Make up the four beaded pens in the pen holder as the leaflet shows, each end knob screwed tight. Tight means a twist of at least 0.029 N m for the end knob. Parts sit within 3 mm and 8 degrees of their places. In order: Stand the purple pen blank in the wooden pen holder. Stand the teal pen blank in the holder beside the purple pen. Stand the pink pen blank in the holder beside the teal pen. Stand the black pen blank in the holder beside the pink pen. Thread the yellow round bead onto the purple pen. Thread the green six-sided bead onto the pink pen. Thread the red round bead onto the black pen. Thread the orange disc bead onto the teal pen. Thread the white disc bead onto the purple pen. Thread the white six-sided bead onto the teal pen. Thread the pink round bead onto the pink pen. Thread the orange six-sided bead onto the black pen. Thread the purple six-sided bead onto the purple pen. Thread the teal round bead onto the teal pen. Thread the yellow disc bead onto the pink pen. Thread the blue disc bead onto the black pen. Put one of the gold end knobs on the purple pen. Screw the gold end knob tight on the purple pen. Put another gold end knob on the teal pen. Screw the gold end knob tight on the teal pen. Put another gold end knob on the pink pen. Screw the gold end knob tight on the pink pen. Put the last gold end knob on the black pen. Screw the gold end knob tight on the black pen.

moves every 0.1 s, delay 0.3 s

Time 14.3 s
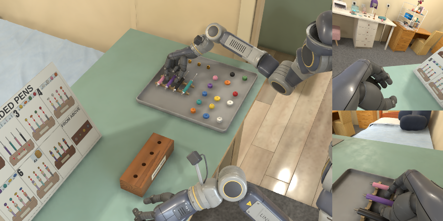C544 R505773571474582449411500546009t515529625i515564625m506544574r490540566l479539559e601744538 L485738407432557546556500583025t515473624i521434625m504433625r488433622l473431609e589758376

Ri501493500
Rt500501499
hold
Rt501508498i501494498r500500499
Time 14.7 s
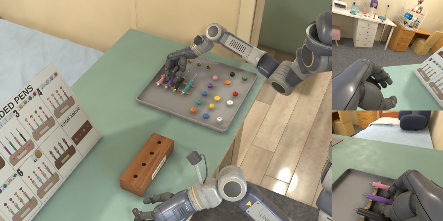C544 R505773572474582449411500546003t515534625i516560626m506544574r490540566l479539559e601744538 L484738407432557546556500583025t515473624i521434625m504433625r488433622l473431609e589758376

Rt501514496i502490495m500500497r500500497l500500498
R501498499t501518495i502486494
R501489499m500500497r500500497l501500497
R500480497501499500500m500500497r500500497l501501497
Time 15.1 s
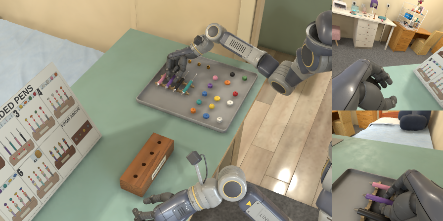C544 R505773572474582449411500546001t515534625i516557626m506544574r490540566l479539559e601744538 L484738407432557546556500583025t515473624i521434625m504433625r488433622l473431609e589758376

R498478488504497502500t502515495m500500497r500500497
R496481478508494504500t502514495m500500497r500500497l500500498
R494485469512491504500i503485494m500500497r500500497l500500498
R493487464514489505500
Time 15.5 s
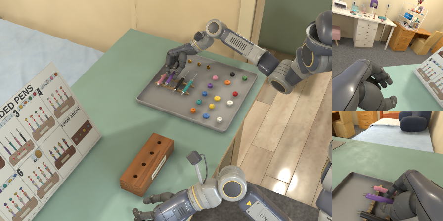C544 R505768571474582450411500546000t515536624i516557626m506544571r490540562l479539556e601744538 L484738407432557546556500583025t515473624i521434625m504433625r488433622l473431609e589758376

R492487463514488506500m500500497r500501497l500501498e503505492
R492488463513488506500
R493488463513489505500m500500497l500501498
R493488462514489505500
